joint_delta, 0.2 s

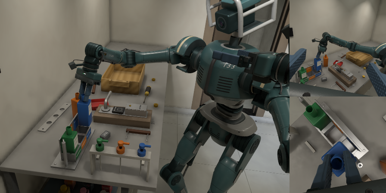R joints 69 48 -48 85 -111 94 11, 581 -317 224, 34 11 -93, 28 -96 -1, 21. L joints 66 40 1 95 -54 91 -27, 398 225 554, 5 -100 -7, -99 -4 -14, 110. Torso joints 392. Base. Camera 961 572 748, -56 -68 -47, -79 61 6

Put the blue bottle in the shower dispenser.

R481504496502492478498479 B500500500
